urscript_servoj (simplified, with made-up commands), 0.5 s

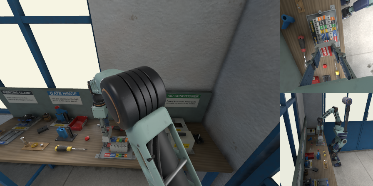R joints -48 28 -14 85 7 68 123, 450 329 1032, 0 -1 -100, -100 -1 0, 44. Torso joints 340. Base. Camera 12 134 1504, 88 -2 -47, -2 -100 0
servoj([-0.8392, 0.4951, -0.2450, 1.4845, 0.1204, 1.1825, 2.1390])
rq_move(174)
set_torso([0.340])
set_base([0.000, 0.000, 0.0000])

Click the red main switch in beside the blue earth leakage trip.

servoj([-0.8473, 0.5080, -0.2522, 1.5006, 0.1325, 1.1512, 2.1964])
rq_move(194)
set_base([0.000, 0.000, -0.0002])
